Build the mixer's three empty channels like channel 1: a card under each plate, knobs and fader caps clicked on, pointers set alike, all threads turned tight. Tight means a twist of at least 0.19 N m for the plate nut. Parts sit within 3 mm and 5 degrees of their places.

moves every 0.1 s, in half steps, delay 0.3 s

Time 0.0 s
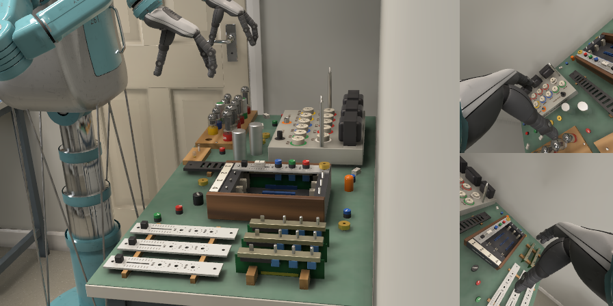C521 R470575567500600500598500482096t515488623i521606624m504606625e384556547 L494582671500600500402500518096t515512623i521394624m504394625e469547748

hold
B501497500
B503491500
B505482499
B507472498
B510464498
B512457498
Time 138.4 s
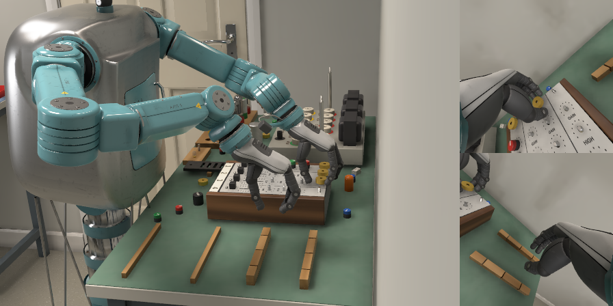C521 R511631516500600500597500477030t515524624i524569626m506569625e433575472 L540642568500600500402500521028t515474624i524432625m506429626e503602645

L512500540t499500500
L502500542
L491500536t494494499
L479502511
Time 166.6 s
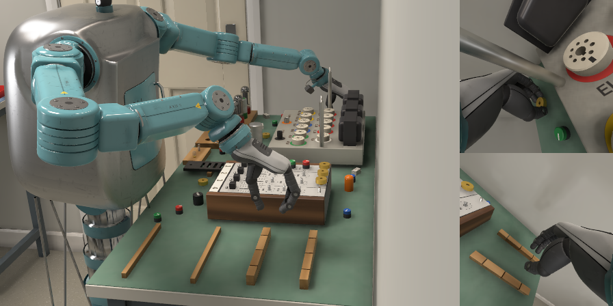C521 R511631516500600500597500477030t515524624i524569626m506569625e433575472 L579659736501596526400500504019t516471624i524436625m506438626e487594712

Lt501486496i499507498m500508497
hold
hold
R497500482 L500478500
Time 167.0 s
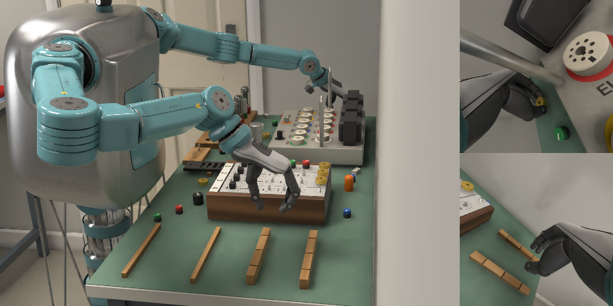C521 R511631516500600500597500477030t515524624i524569626m506569625e433575472 L579660736501596526400500504017t516469624i524437625m506438625e487594712

R492498460 L500454500500502500500
R487496443501500502500 L499424498499504498500
R486496434 L498404496499504498500
R489498442 L500394494500504500500
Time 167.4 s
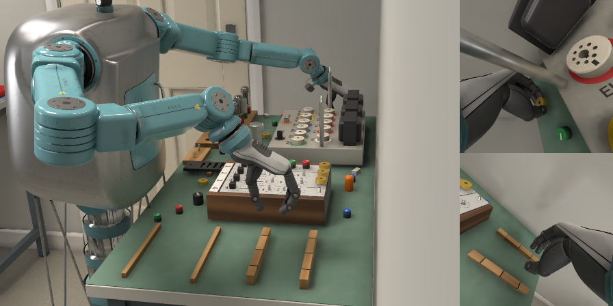C521 R511631513500600500597500477030t515524624i524569626m506569625e432574472 L579657736501596526400500504017t516469624i524437625m506438625e486593713

R490500456 L499390487499504503500
R496500474 L499390481498506501500
L498390475500506500500
L500396463500504500500
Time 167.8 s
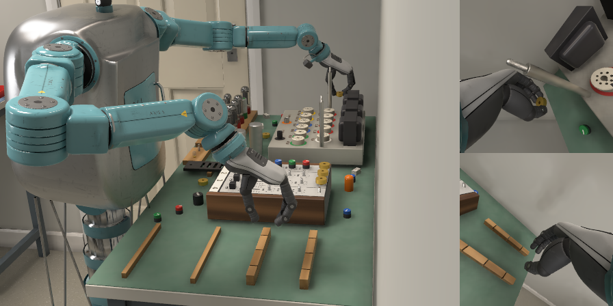C521 R508630501500600500597500477030t515524624i524569626m506569625e422573469 L579636734503596526400501507017t516469624i524437625m506438625e483586719

L500404448500504500500e506470500
L499428425500506500500e511480495
L498454408e511492491
L499486394499504503500t500486496e515504485
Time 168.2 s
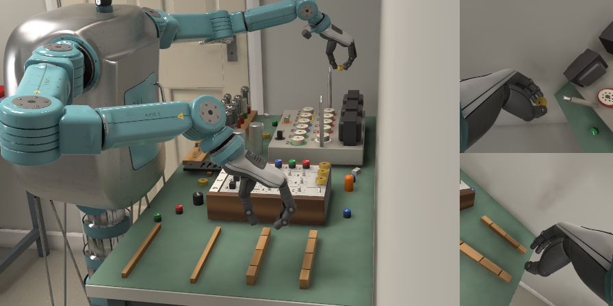C521 R508630499500600500597500477030t515524624i524569626m506569625e420573469 L579613728504597526401501511017t516469624i524437625m506438625e483579721

R500500500 L498506390499506503500e519508483
L499516388500506500500
L497516389500504500500
L497518389498506501500
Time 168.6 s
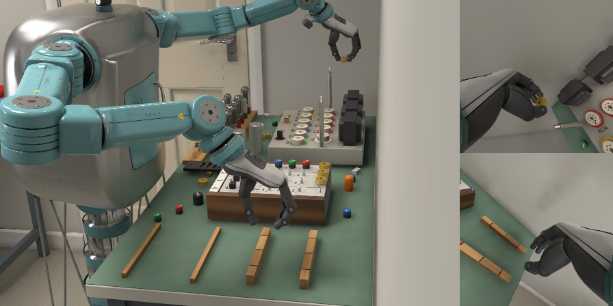C521 R508630499500600500597500477030t515524624i524569626m506569625e420572469 L578606707504597526401500515017t516469624i524437625m506438625e485577719

L495516389498506501500
L492516388500506500500
L491516389500504500500
L489518390500504500500
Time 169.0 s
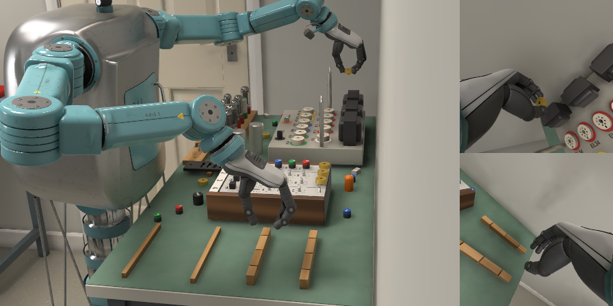C521 R508630499500600500597500477030t515524624i524569626m506569625e420573469 L577609684505597525402500519017t516470624i524437625m506438625e491580714

L484516390500506500500e531512450
L482516388500506500500e530510448
L481516391500504500500e530512442
L478518390500506500500e528514438
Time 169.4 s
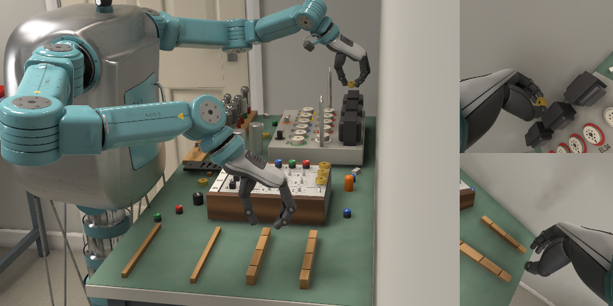C521 R508630499500600500597500477030t515524624i524569626m506569625e420573469 L575613660506597525402500522017t516470624i524437625m506438625e498584704

L474516392498506501500
L471516393498504501500
L469516394500504500500
L467516395500506500500
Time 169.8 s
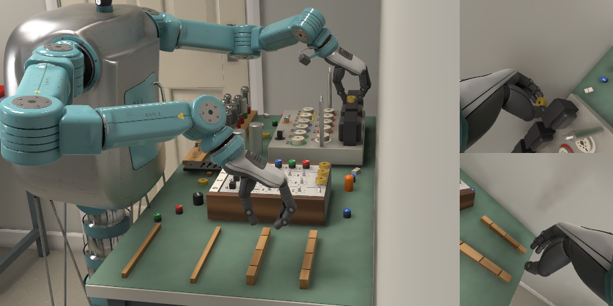C521 R508630499500600500597500477030t515524624i524569626m506569625e420573469 L570616636507596525403500526017t516470624i524437625m506438625e504586692

L463516396500506500500
L459516398500506500500e510506424
L459518396e506504422
L457516397500504500500
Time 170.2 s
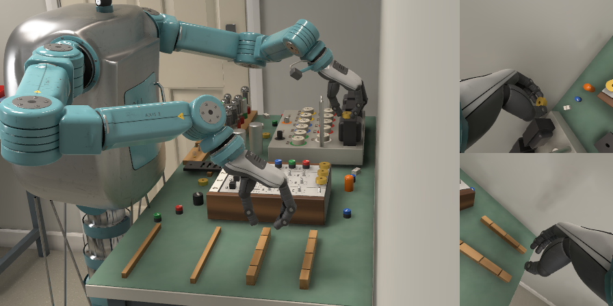C521 R508630499500600500597500477030t515524624i524569626m506569625e420573469 L563619613508597525404500529017t516470624i524437625m506438625e508590676

L457516397500506500500
L458514398500506500500
L458518398500506500500
L458522400
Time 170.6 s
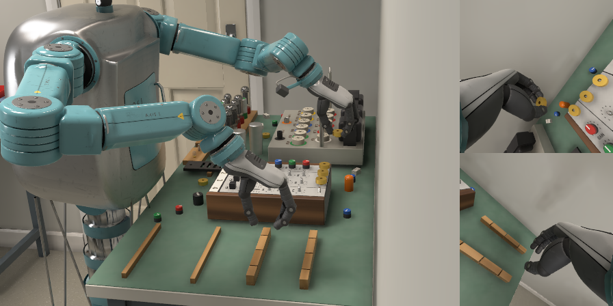C521 R508630499500600500597501477030t515524624i524569626m506569625e420573469 L554623591509596525405500532017t516470624i524437625m506438625e509591659

L459528407497504499500e479492424
L466538423497506499500e486482441
L476542443e489482459
L486544467t499486496m500508496e493486473
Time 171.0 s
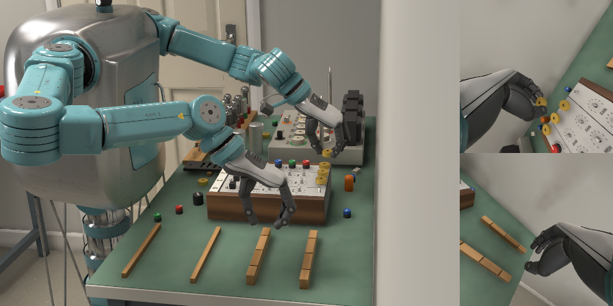C521 R508630499500600500597500477030t515524624i524569626m506569625e420573469 L545628570509596525407500536017t516470624i524437625m506438625e506592640

L494536485500502500500e497490488
L498522496e501496497
hold
hold
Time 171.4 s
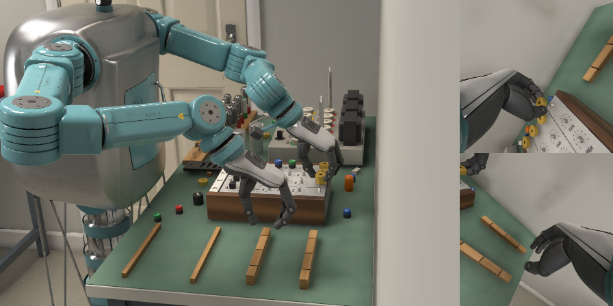C521 R508630499500600500597500477030t515524624i524569626m506569625e420572469 L540636559510596524407500538017t515470624i524437625m506438625e503589630

hold
L497502503
L495504504498500501500
L496506502
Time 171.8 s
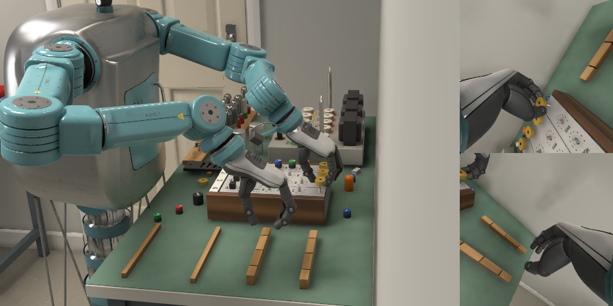C521 R508630499500600500597500477030t515524624i524569626m506569625e420573469 L540638559510596524408500538017t515470624i524438625m506438625e503588630

L500508500
L500510500
L500510500
L500510500
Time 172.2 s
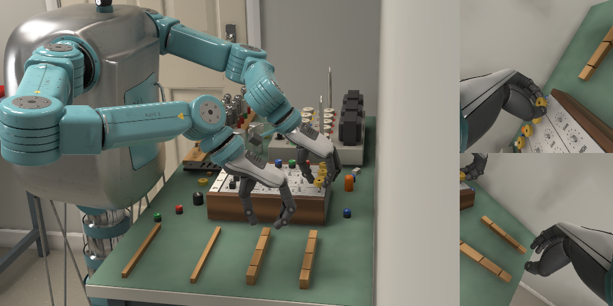C521 R508630499500600500597500477030t515524624i524569626m506569625e420573469 L539639559510597523408500538017t515470624i524438625m506438625e503589631

L500508500
L500506500
Lt501486496
hold
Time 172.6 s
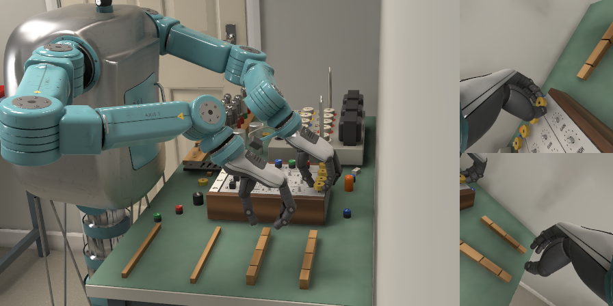C521 R508630499500600500597500477030t515524624i524569626m506569625e420573469 L539641559510597523408500538017t515470624i524438625m506438625e503590630

hold
Lt501493498i499503499m500504498
Lt499500500i500500501m500501500
Lt500501500i500499500m500499500
Lt500502500i500499500m500498500
Lt500502500i500498500m500498500
Lt500502500i500497500m500498500
Lt500502500m500498500
hold
Lm500498500
Lt501501500
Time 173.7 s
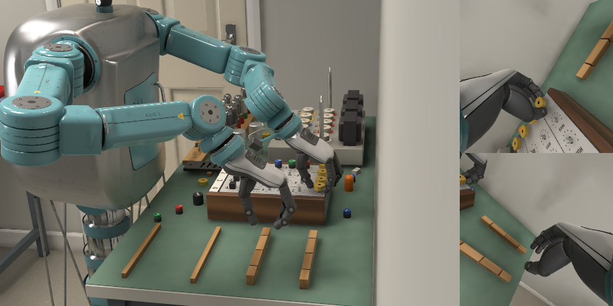C521 R508630499500600500597500477030t515524624i524569626m506569625e420573469 L539642559510597523408500538024t514473624i524434625m506434625e502590630

L502498504485490506500
L504496509460472514500i500499500e517504545
L508498518454468515500e520506559
L508498529475482508500
L499500524
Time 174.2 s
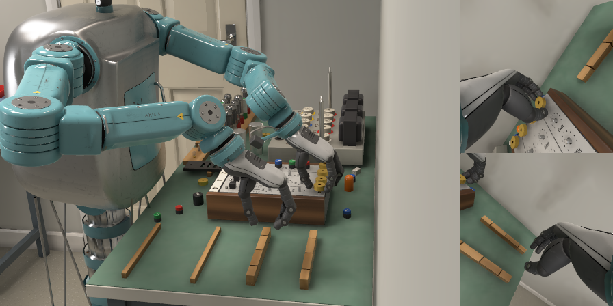C521 R508630499500600500597500477030t515524624i524569626m506569625e420573469 L539642559506599516406500533027t515474624i524433625m506432625e503591632

L486500508500500500500
L479500485
L482500466
L489502457i500505499e489490459
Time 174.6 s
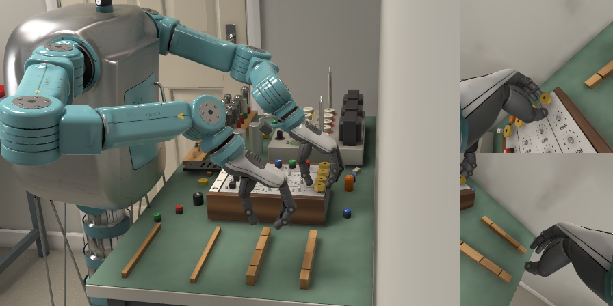C521 R508630499500600500597500477030t515524624i524569626m506569625e420573469 L540641563500600500402500522027t515474624i524432625m506432625e506592642

L503502460e493478462
L513500475e498478475
L525498498m500503499e503486497
L526500520i500499500
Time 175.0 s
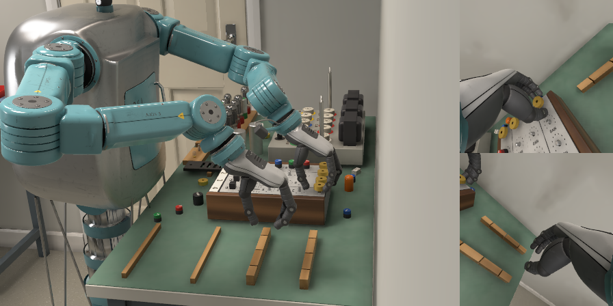C521 R508630499500600500597500477030t515524624i524569626m506569625e420573469 L538642557500600500402500521029t515474624i524432625m506429626e505592637

L519500535
L507500543
L498502542t496496499
L485502521t497495499
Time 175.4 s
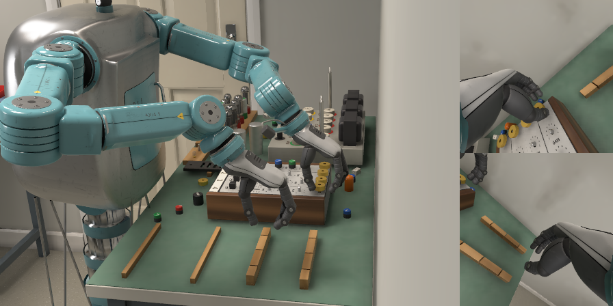C521 R508630499500600500597500477030t515524624i524569626m506569625e420573469 L541641557499600500403499522029t518477625i524433625m506432625e505589635

L474500500500500500500t499498500
L474500480
L480500463
L489502457i500505500
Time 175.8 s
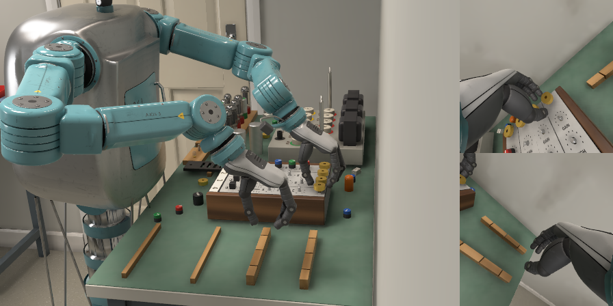C521 R508630499500600500597500477030t515524624i524569626m506569625e420573469 L540642564500600500402500522027t515474624i524432625m506432625e507590643

L501500461t501501500
L513500475
L525500498i499500500
L526500520i500499500e510492518
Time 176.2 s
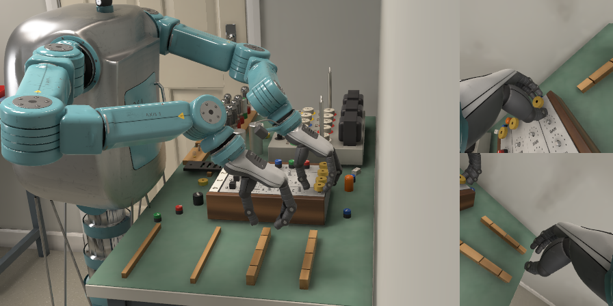C521 R508630499500600500597500477030t515524624i524569626m506569625e420573469 L538642557500600500402500521028t515474624i524432625m506429626e505590637

L519500535e515494535
L509500542t498499500
L495502541t495496500
L484502524t496494499
